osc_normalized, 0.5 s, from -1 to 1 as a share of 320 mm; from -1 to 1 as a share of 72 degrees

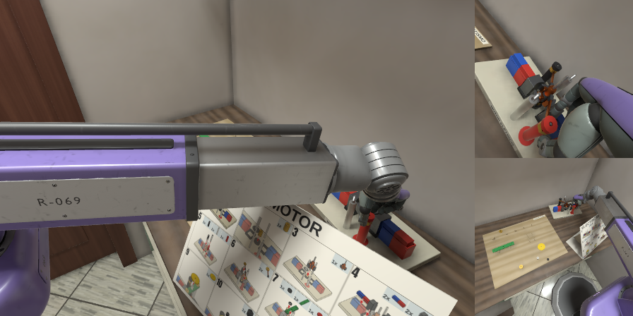R 756 -182 112, 0 0 -100, 96 27 0, 19, tips 15 21 122, 15 74 123, 7 36 87, -9 32 78, -19 32 70. Base. Camera 282 -422 584, 41 72 -57, 86 -51 -3

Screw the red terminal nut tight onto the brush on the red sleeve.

[0.001, 0.001, 0.001, 0.000, 0.001, 0.153, 0.60, 0.000, 0.000, 0.000, 0.000, 0.000, 0.000, 0.000, 0.000, 0.000, 0.000, 0.000, 0.000, 0.000, 0.000, 0.000, 0.000, 0.000, 0.000]
